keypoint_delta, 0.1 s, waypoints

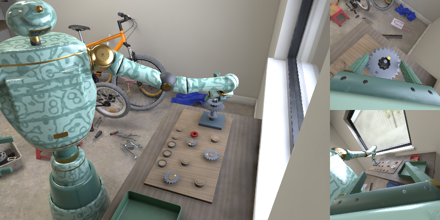R -482 568 603, 93 7 36, 34 19 -92, 110. L 270 752 1227, -14 79 60, 98 4 17, 87. Base. Camera 919, 0 56 83, 100 0 0

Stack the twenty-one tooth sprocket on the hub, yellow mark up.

R500501500 L500502503490500497511501502 B500500500
